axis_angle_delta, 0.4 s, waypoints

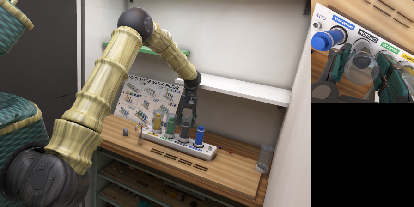R 847 -322 983, 1 0 -100, -11 99 0, 53. Base. Camera -314 -626 1479, 87 36 -33, 41 -91 9

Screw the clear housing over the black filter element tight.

position: 0.2 -0.2 0.4; rotation: -0.69 -0.44 0.58 0.7; gripper: 6.8
base: 0.0 0.0 0.0
